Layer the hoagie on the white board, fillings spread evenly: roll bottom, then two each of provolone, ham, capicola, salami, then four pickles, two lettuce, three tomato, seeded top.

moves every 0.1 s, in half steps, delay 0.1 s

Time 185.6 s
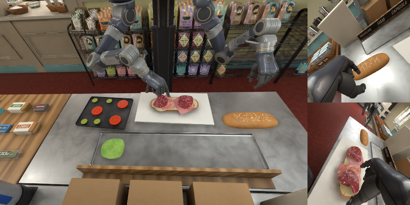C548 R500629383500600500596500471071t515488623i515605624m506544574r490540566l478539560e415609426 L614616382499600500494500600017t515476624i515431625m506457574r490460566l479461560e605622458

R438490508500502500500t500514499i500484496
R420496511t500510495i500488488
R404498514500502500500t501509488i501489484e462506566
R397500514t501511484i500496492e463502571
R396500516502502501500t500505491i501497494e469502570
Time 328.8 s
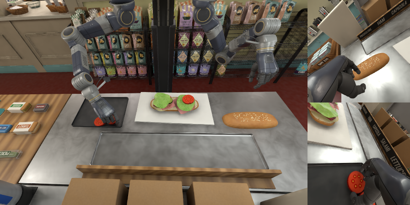C548 R440652359499600500576501435041t515508618i515585618m506543575r491540566l479539559e388580441 L614616382499600500494500600017t515476624i515431625m506457574r490460566l479461560e606623458

R498510503500500500500
hold
hold
R500516504t500505493i500497493
R500520504i500496493
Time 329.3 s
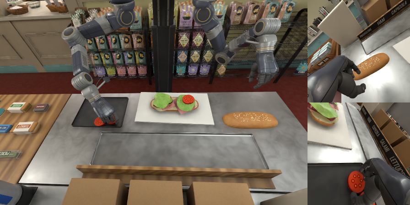C548 R440652359500600499576499434041t515508617i515585619m506543575r491540566l479539559e388581442 L614616382499600500494500600017t515476624i515431625m506457574r490460566l479461560e606623458

R499522502t500505493i500495493
R499516502t501504494i501493494
R497514505t500503500i500494500m500500499
Rt500508499i501490499m500500497r499501498l500500498
Rt501512498i502485497r500500497l501500497
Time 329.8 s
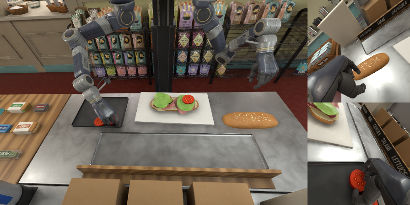C548 R440654359500600499576499434033t515514609i515582610m506543574r490540565l479539559e389582442 L614616382499600500494500600017t515476624i515431625m506457574r490460566l479461560e606623458

Rt501513496i502485495m500500497
R498510503t501512497m500500497r500500497l501501497
R501506503503500502500t502511497i502490496m500500497r500500497
R502500504512498511500t501508498i501492498m500500497l500500498
R503496502521498524500t501505499i501495499m500500497r500500497l500500498
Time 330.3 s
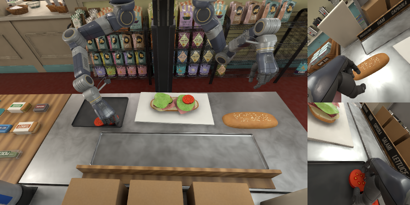C548 R440655359498600502576502434026t516519607i516575607m506543569r490540561l479540555e389582441 L614616382500600500494500600017t515476624i515431625m506457574r490460566l479461560e606623458

R504492498525500528500t500504499i500496500m500500497l500500498
R504490498525500528500t500503499i500497500m500500497e529444429
R503488499515500518500t500502499i500498500m500501499r499502499l500501499e522462455
R501488503505500507500t500501500i500498500m500501501r499501501l500500501e509478480
R498486503i500499500m500500503r500501502l500500502e500486496
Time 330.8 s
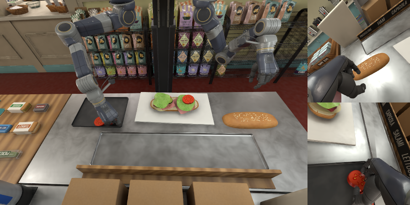C548 R440652359478596519573529438026t516519606i516576607m506544565r490541558l479541553e394569426 L614616382499600500494500600017t515476624i515431625m506457574r490460566l479461560e606623458

R500482504m500500504r500500503l500499503e500492500 Le501498498
R501476503r500500503l501499503
R500472500m500500503r500499503
R500468500t500498500i500502500m500500505r500500502l500500502
R499468502t500497500r500500502l500500502
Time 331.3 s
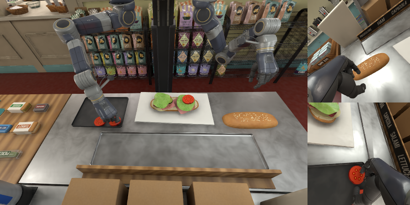C548 R440646359478596519573529438026t516519607i516575607m506544571r490541563l479539557e393565427 L614616382500600500494500600017t515476624i515431625m506457574r490460566l479461560e606623458

R499480502m500500503r500500502
Rr500500502l500500502
R501500503
R499498502t500498501i500502501r500499501
R501498503500506500500t499493509i499508511
R501498505498516499500t499493510i499508511
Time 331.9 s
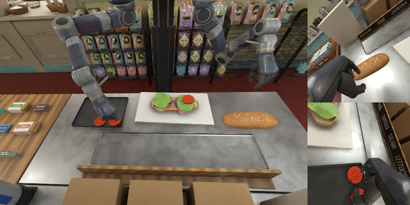C548 R440643359478596519572529437033t516514609i516580611m506544574r490540566l478539559e393564427 L614616382500600500494500600017t515476624i515431625m506457574r490460566l479461560e606623458

R503500511497524498500
R504500514497532498500
R505500515496536500500t500499501e495480509
R505500515496536500500t500499501e499474506
R507502516497534498500e500476504 Le504502498
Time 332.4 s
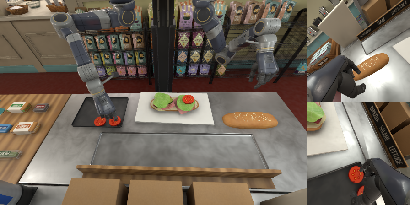C548 R441643362484596521553526419041t515509617i515586618m506544574r490540566l478539559e391561430 L614616382500600500494500600017t515476624i515431625m506457574r490460566l479461560e606623458

R508504518498534499500
R506504517497536498500
R504508516497536498500
R504510514497536498500
R503512511497536498500e503502495
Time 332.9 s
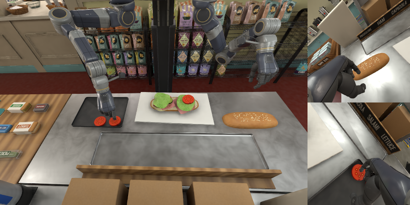C548 R443645366493597522524523406042t515508618i515586618m506544574r490540566l478539559e391556432 L614616382500600500494500600017t515476624i515431625m506457574r490460566l479461560e606623458

R502514508497536498500
R501512505497536498500
R500512504498526499500
R499508502
R501506503
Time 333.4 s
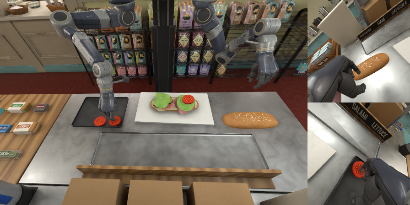C548 R443649367501598521497521402042t515508618i515586618m506544574r490540566l478539559e391559431 L614616382500600500494500600017t515476624i515431625m506457574r490460566l479461560e606623458

hold
R498502508
R494502518
R490502529i500500501e494494515
R489502540e489490524
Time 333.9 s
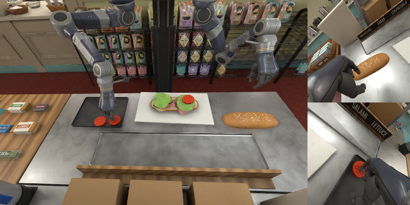C548 R443649369501598520497520402042t515508618i515586618m506544574r490540566l478539559e390559432 L614616382499600500494500600017t515476624i515431625m506457574r490460566l479461560e606623458

R484502548
R481502556
R481502561
R481502561
R481502556e488488544
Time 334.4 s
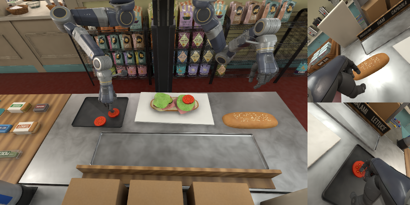C548 R439649383501598520497520402042t515508618i515586619m506544574r490540566l478539559e386558443 L614616382499600500494500600017t515476624i515431625m506457574r490460566l479461560e606623458

R485502549
R489502540
R489502531
R493498519
R497492505
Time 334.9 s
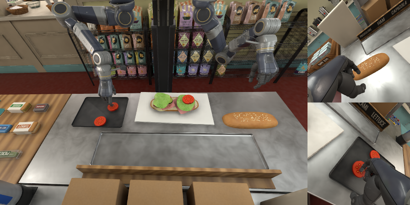C548 R435649393501598520497520402042t515508618i515586619m506544574r490540566l478539559e383556454 L614616382499600500494500600017t515476624i515431625m506457574r490460566l479461560e606623458

R500484493495500501500
R501480482486500501500
R502484473481500501500
R499490465479500500500
R500498468481500501500
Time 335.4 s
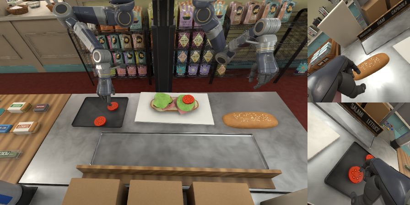C548 R435645388500600510497510401042t515508618i515586619m506544574r490540566l478539559e383557457 L614616382500600500494500600017t515476624i515431625m506457574r490460566l479461560e606623458

R500504477484500500500e497530505
R500504488490500501500e500522504
Re499510502
R502500501498500499500
hold
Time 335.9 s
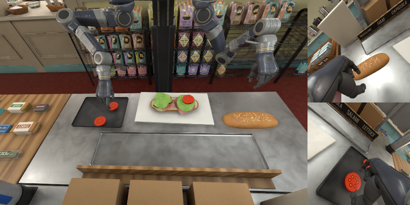C548 R435646383500600500497500400042t515508618i515586619m506544574r490540566l478539559e382564458 L614616382500600500494500600017t515476624i515431625m506457574r490460566l479461560e607623457

Le490492506
R500506500
R500518500
R501528498502500501500
R501528498
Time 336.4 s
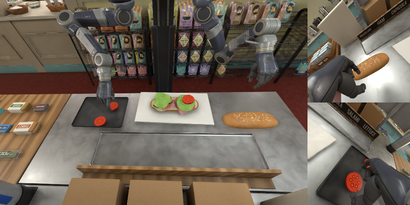C548 R435649382500600500497500400042t515508618i515586619m506544574r490540566l478539559e382566458 L614616382499600500494500600017t515476624i515431625m506457574r490460566l479461560e605622458

R500522500
R499514502
R498508503i500501500
R498508503
Rt500499500
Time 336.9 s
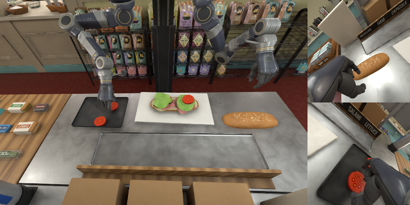C548 R435652382500600500497500400041t515509617i515586619m506544574r490540566l478539559e383570458 L614616383499600500494500600017t515476624i515431625m506457574r490460566l479461560e605622458

hold
Rt500500499i500499498
R498512503t500505493i500495493
R499516502t500505492i500495492
R497518501t501505493i501495493
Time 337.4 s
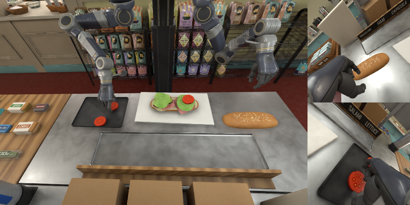C548 R435654382500600501497501400036t515512612i515582612m506544574r490540566l478539559e383571457 L614616382499600500494500600017t515476624i515431625m506457574r490460566l479461560e605622458

R499514502t500503498i500498500
R501512503t500506500i501492499m500500498r500501499l501500499
R500512504t501511498i502487497m500500497r500500497l501500497
Rt501513497i502485495m500500497
R497512501503500499500t502512498i502488497m500500497r500500497
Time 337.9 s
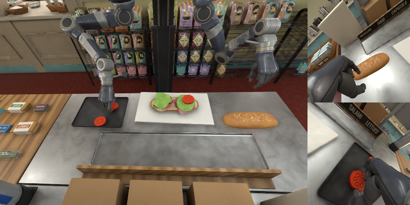C548 R435655382500600500497500400031t515515608i516578608m506544572r490540564l479540558e383572458 L614616382499600500494500600017t515476624i515431625m506457574r490460566l479461560e605622458

R497506501513500498500t502510498i502491497m500500497r500500497l501500498
R497500501528500500500t502508499i501494499m500500497l501501498
R498496499537500500500t501505499i500496500m500500497r500500497l500500498e516418412 Le502500501
R499492497539502500500i500497501m500500497l500500498
R500492504533502498500t500504499i500498501m500500497r500501498l500500498
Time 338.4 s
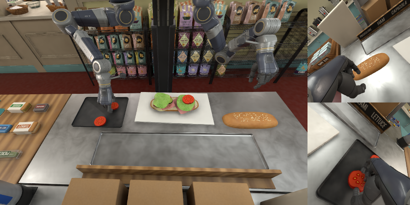C548 R435654382500598521497521402028t516517607i517575606m506544568r490540560l479540555e385561446 L614616382500600500494500600017t515476624i515431625m506457574r490460566l479461560e606622458

R500492512526500499500t500503499i500499501m500500499r500502500l500501499
R499496525520500498500m500500502l500500501
R501498535514500499500t500502499i500499500m500500503r499500502l500500502e500484500
R501498542509500501500t500501499m500500504r500499503l500499503e497486510
R502500545m500500503r500499503e496490514
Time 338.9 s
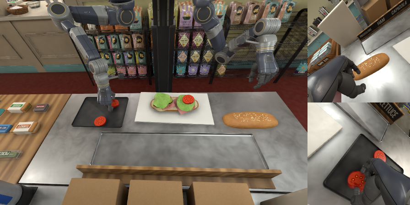C548 R435652387501592539497539408027t516518607i516576607m506544568r490541560l478540555e388553438 L614616382500600500494500600017t515476624i515431625m506457574r490460566l479461560e606622458

R500502539m500500503r500500503l501500502
R501502531l501500502
R501502522m500500502
R498502515r500500501
R498502511i500498500
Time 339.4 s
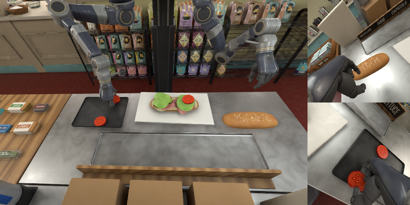C548 R436652395501592539497539408028t516518606i516577607m506544572r490541564l479539558e386551443 L614616382500600500494500600017t515476624i515431625m506457574r490460566l479461560e606622458

hold
Rl500500501
Rm500500501r500500501
hold
R499500509495500501500t500499502i500499502
R501498514483500502500t499496508i499502507
R503496515477500500500t499491511i499507511m500500501r500499501l500500501
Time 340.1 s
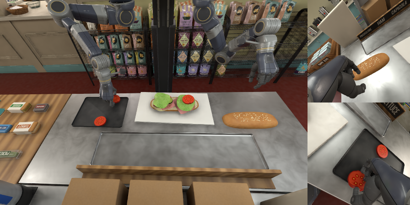C548 R436652395501593537497537407028t516517607i516578608m506544573r490541565l479539559e386551444 L614616382499600500494500600017t515476624i515431625m506457574r490460566l479461560e606622458

R501496514477500500500i500505508
R499498513482500499500t499495504i500506506
R500500512488500500500i500508504
R500496507491500499500t500499501i500508504
R501494503493500500500
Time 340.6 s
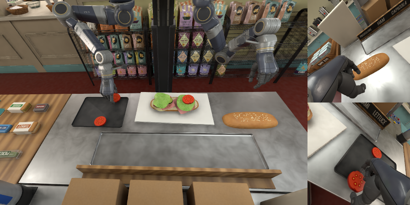C548 R436650397501598518497518402041t515508618i515584619m506544574r490540566l479539560e382557458 L614616382499600500494500600017t515476624i515431625m506457574r490460566l479461560e606622458

R500490500488500500500i500505501
R500482500481500501500
R501472503481500501500i500497499e498508543
R501468503483500502500i500496498
R500478500
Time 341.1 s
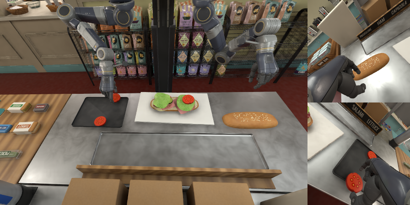C548 R436646397500600504497504400044t515507619i515589621m506544574r490540566l479539560e382560468 L614616382500600500494500600017t515476624i515431625m506457574r490460566l479461560e606622458

R500490500
hold
hold
hold
hold
hold
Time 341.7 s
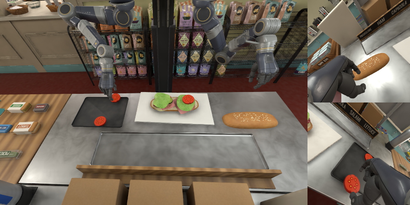C548 R436644396500600502497502400043t515507619i515586619m506544574r490540566l479539560e382560469 L614616382500600500494500600017t515476624i515431625m506457574r490460566l479461560e606622458

R499502502
R499502502498500499500
R501500503
hold
hold
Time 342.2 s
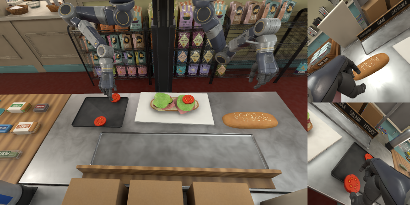C548 R436644396500600501497501400043t515507619i515586619m506544574r490540566l479539560e382560470 L614616382500600500494500600017t515476624i515431625m506457574r490460566l479461560e606622458

R500512504
R499526506
R499528506
R499520502
R500510496
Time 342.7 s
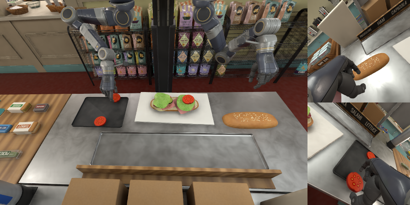C548 R436649397500600501497501400043t515507619i515586619m506544574r490540566l479539560e382565471 L614616382500600500494500600017t515476624i515431625m506457574r490460566l479461560e606622458

R501504491
R499500490
R500500493
R500498496
R500496500
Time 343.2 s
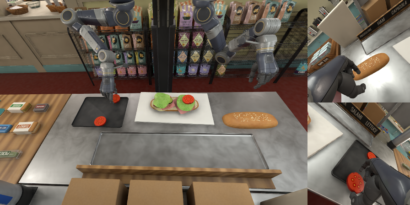C548 R436650395500600501497501400043t515507619i515586619m506544574r490540566l479539560e382567469 L614616382500600500494500600017t515476624i515431625m506457574r490460566l479461560e606622458

R499490502
R500482504
R501474505
R501470503e501466494
hold
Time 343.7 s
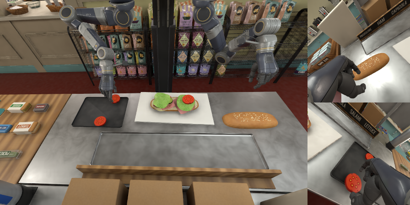C548 R436645395500600501497501400043t515507619i515586619m506544574r490540566l479539560e382563469 L614616382500600500494500600017t515476624i515431625m506457574r490460566l479461560e606622458

R500494500
hold
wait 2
Rt500498501i501503502m500500504
Rt500493504i503509505m499502521
Rt500486505i505512506m499523542
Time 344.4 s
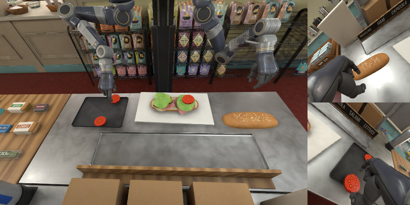C548 R436644395500600501497501400045t515506619i516588621m506543577r490540566l479539560e382560468 L614616382500600500494500600017t515476624i515431625m506457574r490460566l479461560e606622458

Rt497485503i506514502m500555544
R501498503t500489501i506509500m501553528
Rt501494500i504506500m501536510
Rt501497499i502502500m501518500
Rt500499500
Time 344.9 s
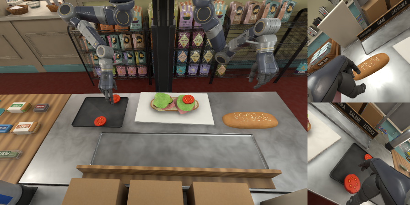C548 R436644395500600501497501400096t515488623i524606624m506600626r490540566l479539560e382560468 L614616382500600500494500600017t515476624i515431625m506457574r490460566l479461560e606622458

hold
Re502524513
Re504554533
Ri500503499e508568542
Re511566541
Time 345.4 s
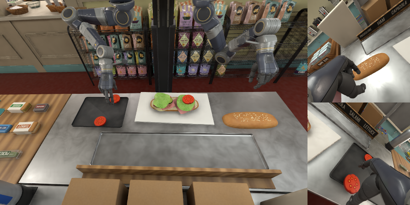C548 R436644395500600501497501400096t515488623i524603625m506607625r490540566l479539560e382565472 L614616382500600500494500600017t515476624i515431625m506457574r490460566l479461560e606622458

Re516566537
Re522570534
Re527572534
R501500503500486500500t500508501i500493501m500492500e519540527
R501502503502456501500t500513501i500488501m500487500
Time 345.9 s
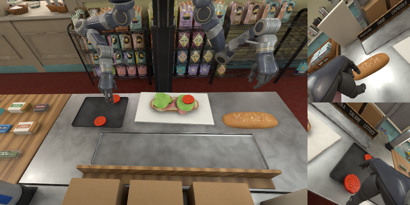C548 R436644395500600501498501400096t515488623i524606624m506606625r490540566l479539560e387584482 L614616382500600500494500600017t515476624i515431625m506457574r490460566l479461560e606622458

R501500503500436500500t500514501i500487500m500487500
R499498502498438499500i500495500m500494501
R499498502498446499500i500495500m500494500
R497498501500450500500t499512499i500483500m500482500e491424456 Le500500500
R498498499499450502500t500505498i500492500m500492500e496474475 Le500500500
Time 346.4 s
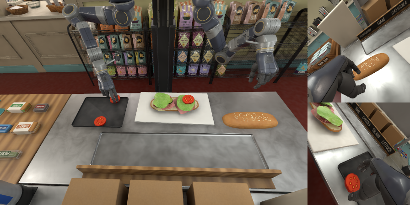C548 R436644395499600502552502415066t515506625i524587626m506587625r490540566l479539560e382560475 L614616382500600500494500600017t515476624i515431625m506457574r490460566l479461560e606622458

R500498500500444500500t500498499i500502500m500502500e499534497
R501498503501440498500e503574506
R502498504499438497500
R502500501498432499500
R502500501500424500500e503540446
